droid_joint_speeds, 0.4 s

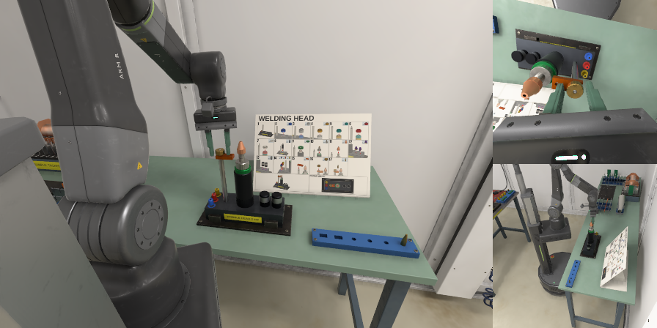R joints 22 17 107 0 56 168, 360 -192 238, 0 0 -100, 17 99 0, 36. Torso joints 495. Base. Camera -247 -154 504, 87 -16 -46, -22 -97 -6

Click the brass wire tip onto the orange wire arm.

[0.02, -0.10, -0.09, 0.00, 0.19, -0.04, 0.78, 0.000, 0.000, 0.000, 0.000]
